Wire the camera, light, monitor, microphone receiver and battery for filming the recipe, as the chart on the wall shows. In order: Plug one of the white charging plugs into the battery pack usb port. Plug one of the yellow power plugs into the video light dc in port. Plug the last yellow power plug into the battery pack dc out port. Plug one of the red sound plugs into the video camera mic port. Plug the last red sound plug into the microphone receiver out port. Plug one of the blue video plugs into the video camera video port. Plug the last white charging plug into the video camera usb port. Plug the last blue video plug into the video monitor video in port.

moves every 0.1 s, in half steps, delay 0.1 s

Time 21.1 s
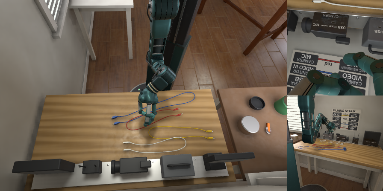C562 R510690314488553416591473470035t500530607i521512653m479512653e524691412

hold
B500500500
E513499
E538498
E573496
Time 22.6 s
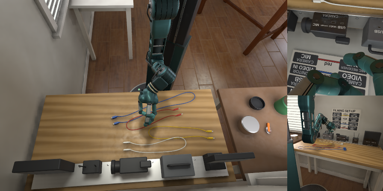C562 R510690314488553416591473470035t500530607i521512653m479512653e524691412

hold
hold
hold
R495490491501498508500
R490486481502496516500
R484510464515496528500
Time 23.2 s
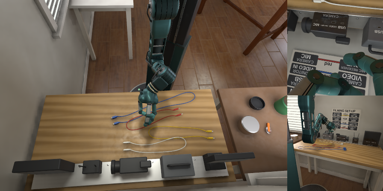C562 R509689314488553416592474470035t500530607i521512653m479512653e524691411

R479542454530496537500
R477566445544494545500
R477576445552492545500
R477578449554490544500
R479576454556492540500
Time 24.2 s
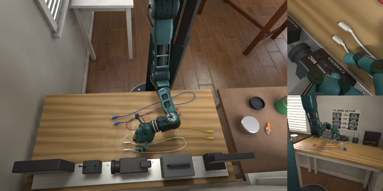C562 R498719293452582468587550498035t500530607i521512653m479512653e530684377

R499526494521496508500
R498514500510498505500
R500504500
hold
R500500500500500498500
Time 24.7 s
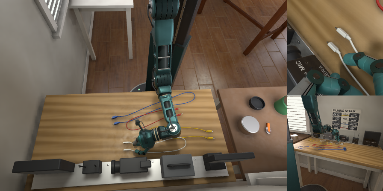C562 R498725292446582481582556510035t500530607i521512653m479512653e532681369

R500500500
hold
Ri493496500m507496500
hold
hold
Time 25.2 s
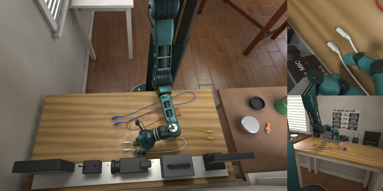C562 R498725292447583481583555510033t500530607i520511653m480511653e532681369

hold
hold
hold
hold
hold
hold
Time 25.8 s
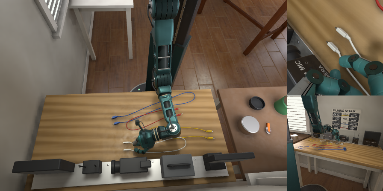C562 R498725292447583481583555510025t500530607i514508653m486508653e532681369

hold
R488512497500502500500
R477524494500504500500
R469532493500504500500
R471534493500504500500
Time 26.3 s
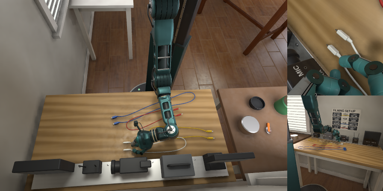C562 R495728291447583482583555509025t500530607i514508653m486508653e531680368

R476532496
R486526497500502500500
R494518497
R498512500
R500506500
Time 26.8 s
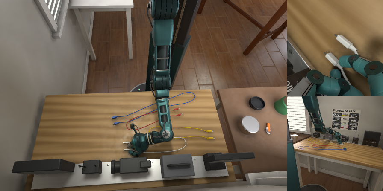C562 R490735290446583483583556507024t500530607i513508653m486508653e529678364

Ri501501500
Ri503502501
Ri504503501
Ri506503502m500500499
Ri501501502m514492493
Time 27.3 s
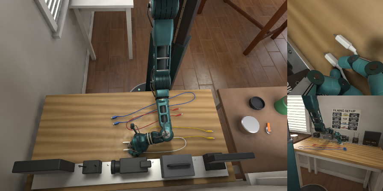C562 R490735290446583483583556507024t500530607i513507651m486508653e529678364

Ri489494496m515491491
Ri486492491m514492491
Rm514492490
hold
Rt500499497i491495494
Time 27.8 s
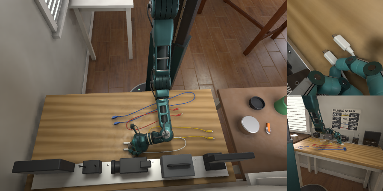C562 R491735290446583483583555507014t500529607i509505649m494503649e529678364

Ri492495495
hold
Rm513492489
hold
hold
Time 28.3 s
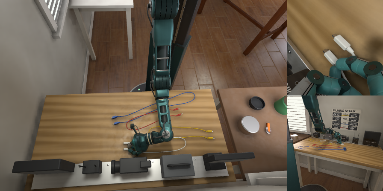C562 R491735290446583483583555507013t500529604i509505649m495503649e529678364

hold
hold
Rt500501503i486492491m513493490
Rt500501502i486492490
Rt500500499m514492490
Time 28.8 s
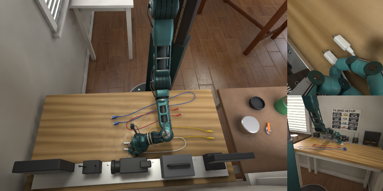C562 R491735290446583483583555507014t500529606i509505649m495503648e529678364

Ri487492491
Rm514492489
Ri488493492
hold
hold
hold
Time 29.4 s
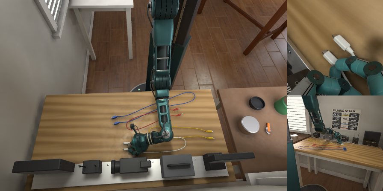C562 R491735290446583483583555507013t500529604i508505648m495503649e529678364

hold
R504480500502498502500
R510462503504494504500
R523448506513482511500
R537448512522472520500
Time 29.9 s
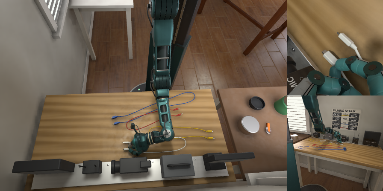C562 R491732290445582483582556509013t500529604i508505648m495503649e530679365

R549456513526464525500
R555470516529460527500
R559480516531458529500
R559488514531456529500
R559494514529456529500
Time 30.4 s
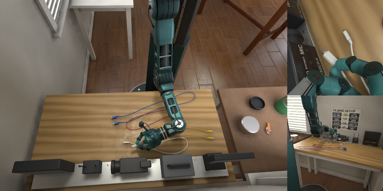C562 R503722294434573483560565546013t500529604i508505648m495503649e534683375

R559498516529458529500
R559500516529458529500
R557502514529458527500
R555504514531458527500
R557506514531458527500
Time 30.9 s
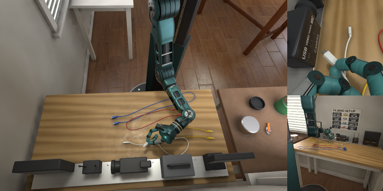C562 R518720297425561473519559579013t500529604i508505648m495503649e536687385

R557506512529458527500
R557508510529458527500
R556510506531458527500
R554512503529458527500
R544512498526462525500
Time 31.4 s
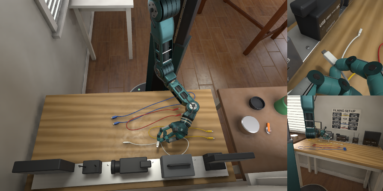C562 R533722299423550460475534591013t500529604i508505648m495503649e536688392

R535514495522470520500
R523512488515478514500
R514510485509486507500
hold
R500504496502498500500
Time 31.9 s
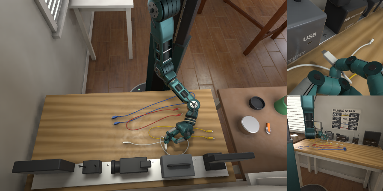C562 R541725297427546450450513585013t500529604i508505648m495503649e536689394

hold
hold
R501500490502502498500
R504502478504504498500
R505502472504506498500
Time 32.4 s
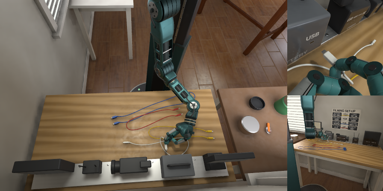C562 R541725296427547450449511585013t500529604i508505648m495503649e536688393

R504504476504506498500
R504502484
R501500492
R500500496500502500500
hold
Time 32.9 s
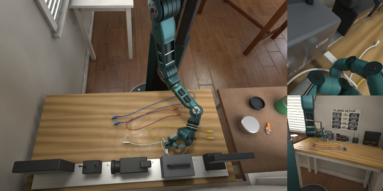C562 R542726291425548454452509587013t500529604i508505648m495503649e540686387

R500500500500500500500
hold
hold
R500500500
R502496498
R505494494
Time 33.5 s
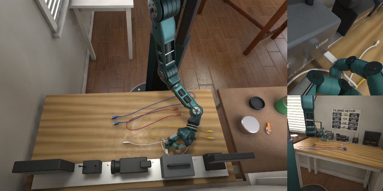C562 R542726291425548455453509588013t500529604i508505648m495503649e540686386

R507494495
R502500496
R498504496
R494506495
R494506497
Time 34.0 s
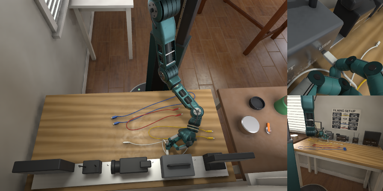C562 R543726290425548455453509588013t500529604i508505648m495503649e541686385

R494506497
R496506498500500502500
R498506496499500508500
R502502496499500512500
R505500494
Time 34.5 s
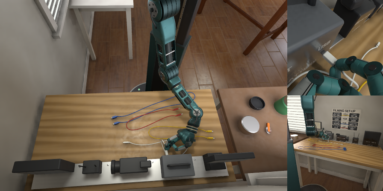C562 R541727290423546455453508588013t500529604i508505648m495503648e541685384

R505496494500500500500
R503494492501500490500
R501492490502498484500
R501494488500498484500
R501496486
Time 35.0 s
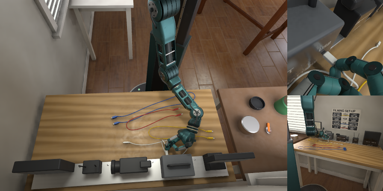C562 R542726289426550455453510588013t500529604i508505648m495503649e541685384

R504498484500500502500
R504498480499498508500
R504498478
R502500476
R503498474
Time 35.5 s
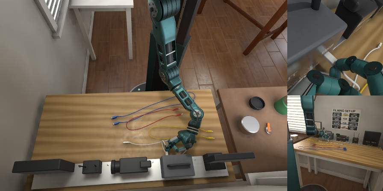C562 R542726288425548455453509588014t500529604i508505648m494503649e542685383

R500502496500500500500
R500500498
hold
Rt500500499
hold
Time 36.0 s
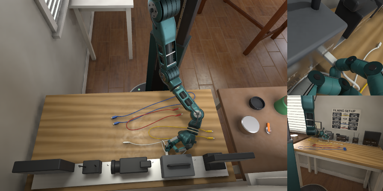C562 R542726288424548456454508588014t500529604i508505648m494504649e542685383

hold
R500498496498498500500t500500501i495497497m507496496
Ri507504499m493504499
Rt500500502
Rt500501502i507504499m493504499
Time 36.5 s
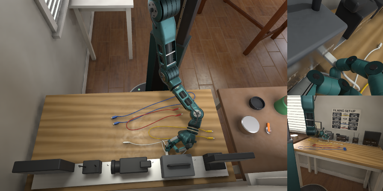C562 R542726287425548454453509588017t500529604i510506647m492505648e542685383

Rt500501502i505503501m492505502
Ri501501503m497502504
Rt500499498i497498502m501500503
Ri496498502m503498502
Ri498499502m502499501
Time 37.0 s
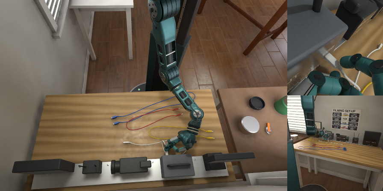C562 R542726287425548454453509588025t500529605i514508649m485509651e542685383

Ri500500503
Rm500500501
Rt500500501
R502498500t500501501
R512494499t500501502
R522486498t500501502
R532482499
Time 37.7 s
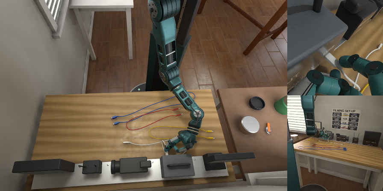C562 R543725287425548454453509588024t500529605i514508652m486508652e542685383

R536478502500502498500
R525470509496506496500
R507462513491512491500
R480464520482526482500
R460470522472538475500
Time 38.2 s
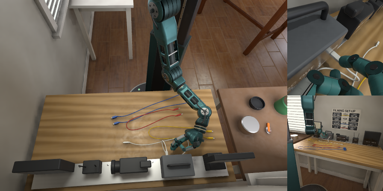C562 R549719289425549456457513589024t500530606i514508652m486508652e545684382

R441480522465546470500
R432490521461548468500
R426496521461550466500
R422502520461550466500
R422506520461552466500
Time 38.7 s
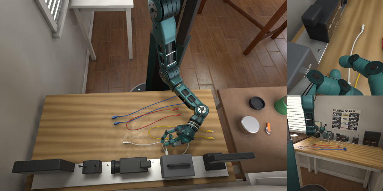C562 R535715295425559469500547589025t500530606i514508652m486508652e542685383

R422508520461552466500
R422510518463550466500
R420514518463550468500
R420518518463550468500
R424520518463550468500
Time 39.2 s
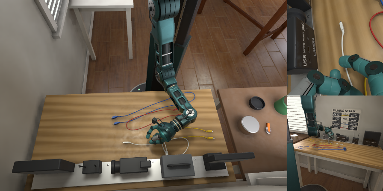C562 R515717300434572479552564557025t500530606i514508652m486508652e536686383

R434522515467544471500
R448524513472536475500
R467522509482526484500
R481520504489516491500
R494512501494508495500
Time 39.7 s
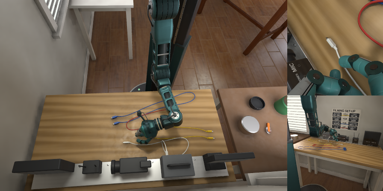C562 R500723304445581480580558517024t500530606i514508652m486508652e531686383

hold
hold
R500500500500500500500
R496502500
R485512492500504500500
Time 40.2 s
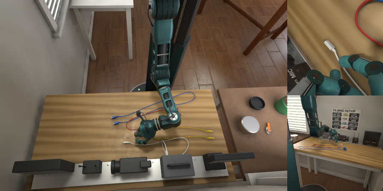C562 R499725304446582479582557512025t500530606i514508652m486508652e530686382

R469524485500510500500
R460532482500512498500
R460534482500512498500
R469532487500510500500
R481526492
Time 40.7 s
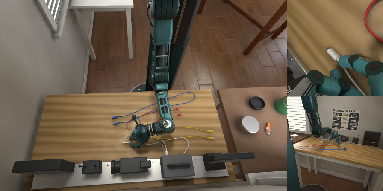C562 R491732300445582484583556505025t500530606i514508652m486508652e529684376

R492518497500502500500
R498512498
hold
Ri501501501
Ri503502502
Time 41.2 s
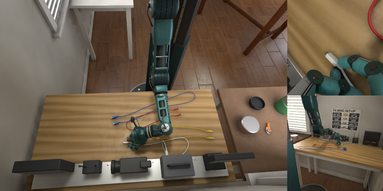C562 R489735300445582485583556503023t500530606i512507652m486508652e529682372

Ri505503502
Ri502501502m510494497
Ri495497501m515492491
Ri486492491m515492491
Rm514492490
Rm514492490
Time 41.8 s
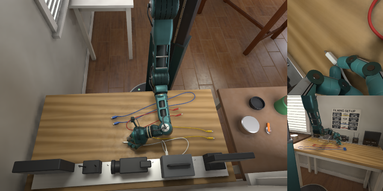C562 R489735300445582485583556504016t500530606i511506652m494503649e529682372

Rt500499499i490494494
Rt500499498i491495495
Rt500499498i492495495
hold
hold
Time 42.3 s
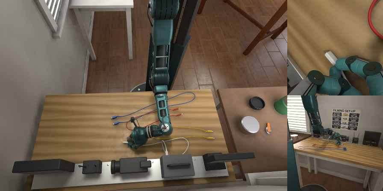C562 R489735299445582485583556504014t500529605i509505650m494503649e529682372

Rt500500501i486492491
Ri486492490
Rt500501502
Ri487492491
hold
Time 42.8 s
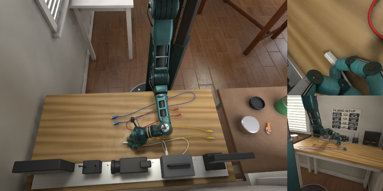C562 R489735299445582485583556504014t500529605i508505649m494503649e529682372

Rt500499498
hold
hold
hold
hold
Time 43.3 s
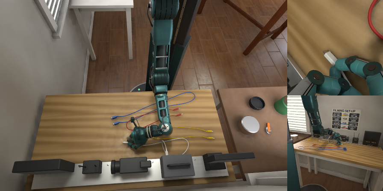C562 R489735299445582485583556504013t500529604i508505649m494503649e529682372

R506484499500496500500
R514470497500490500500
R530462499500476500500
R544464500500462500500
R558472502500450502500
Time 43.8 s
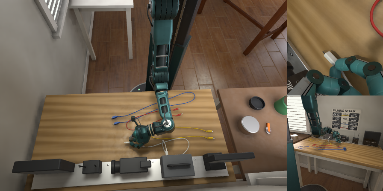C562 R494730299447582479582556513013t500528604i508505649m494503649e529684377

R564482502500446502500
R566494503500444500500
R566500501500442498500
R566508501500442500500
R562514500498444500500
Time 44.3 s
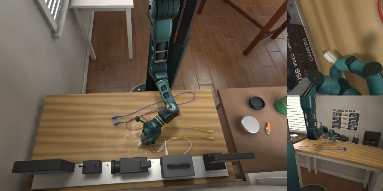C562 R510727298463582457566556550013t500528604i508505649m494503649e528689395

R554524499498450498500
R542532498500460498500
R526534499500472498500
R512530499500484500500
R504520500
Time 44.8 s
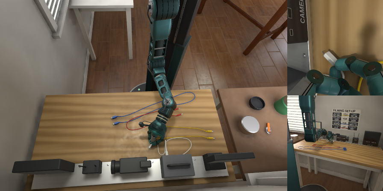C562 R522733298480582447544556570013t500528604i508505649m494503649e526691405

hold
hold
hold
Rt500500499i507504499m493504500
hold
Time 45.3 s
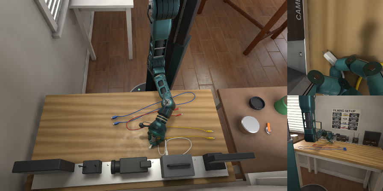C562 R522735298481582446543556571013t500528604i508505649m494503649e525691405

Rt500501500i507504499m493504499
Rt500501501i506504501m492505502
Rt500501502i502501503m496502503
Rt500500502i497499502m499500503
Ri496498502m501499503
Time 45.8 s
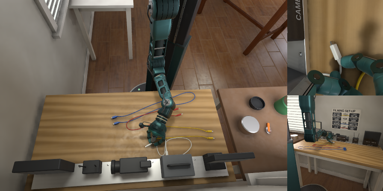C562 R522735298481582446543556571028t500530605i517510650m485509650e525691405

Rt500499498i497498502
Ri499500502
hold
Ri501500502
hold
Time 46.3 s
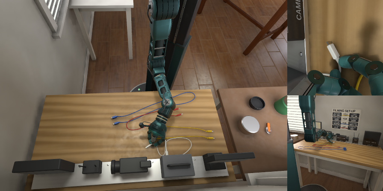C562 R522735298481582446543556570024t500529603i513508652m486508653e525691405

Rt500500501
R500494500496500496500i503502501
R504480498491502489500t500501502i504502500
R508468499486508478500t500501502
R514466501484514464500i500500499
